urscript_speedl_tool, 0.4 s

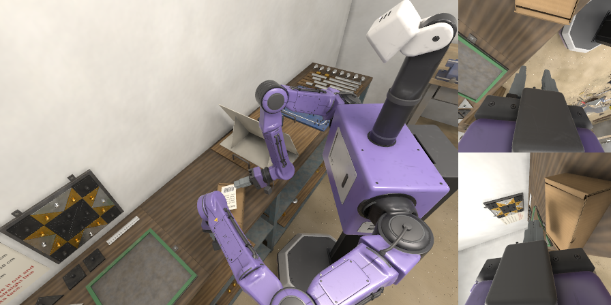R -38 837 607, -94 33 -6, 33 95 3, 0. L -103 812 366, 0 100 0, 99 0 -10, 35. Base. Camera 976, -6 72 69, 100 9 0

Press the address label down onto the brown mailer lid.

speedl(in_tool([0.002, 0.044, 0.026, 0.00, 0.02, 0.01]), a=5) # right
rq_move(253) # right
speedl(in_tool([0.124, 0.000, 0.035, 0.00, 0.00, 0.00]), a=5) # left
rq_move(160) # left
set_base([0.000, 0.000, 0.000])
